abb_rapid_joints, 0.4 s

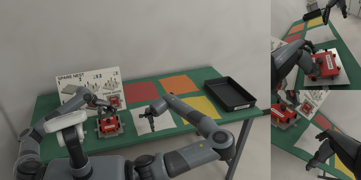R joints 60 106 -56 119 -90 51 -153, 501 -265 922, 0 0 -100, 99 17 0, 96, tips 17 -13 122, 29 106 123, 6 107 125, -18 107 121. L joints 65 40 -46 92 92 -72 1, 589 -12 902, -26 -12 -96, -48 88 2, 26, tips 17 -17 108, 27 -75 109, 6 -44 75, -13 -40 67. Torso joints 519. Base. Camera -386 -205 1778, 82 1 -58, -2 -100 -6
T_ROB_R: MoveAbsJ [59.8,105.6,-56.0,119.2,-90.0,51.1,-153.0], vmax, fine, tool0;
T_ROB_R: g_MoveTo 96.0;
T_ROB_R: Set_thumb [16.8,-12.7,121.9];
T_ROB_R: Set_index [29.1,106.0,123.5];
T_ROB_R: Set_middle [5.6,107.0,124.6];
T_ROB_R: Set_ring [-18.0,106.8,121.1];
T_ROB_L: MoveAbsJ [64.8,40.4,-45.7,91.7,91.8,-72.4,0.6], vmax, fine, tool0;
T_ROB_L: g_MoveTo 25.6;
T_ROB_L: Set_thumb [17.2,-17.2,107.6];
T_ROB_L: Set_index [26.5,-74.9,108.9];
T_ROB_L: Set_middle [5.6,-43.7,74.7];
T_ROB_L: Set_ring [-13.1,-40.3,66.6];
Set_torso [518.7];
Set_base [0.0,0.0,0.0];

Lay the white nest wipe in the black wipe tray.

T_ROB_R: MoveAbsJ [60.4,104.8,-55.5,119.6,-91.0,52.3,-151.1], vmax, fine, tool0;
T_ROB_L: MoveAbsJ [65.1,40.9,-45.1,92.2,92.3,-73.0,0.9], vmax, fine, tool0;
T_ROB_L: g_MoveTo 25.3;
T_ROB_L: Set_thumb [17.5,-17.0,107.3];
T_ROB_L: Set_index [26.7,-74.9,109.4];
T_ROB_L: Set_middle [5.6,-44.2,74.6];
T_ROB_L: Set_ring [-13.1,-40.3,66.7];
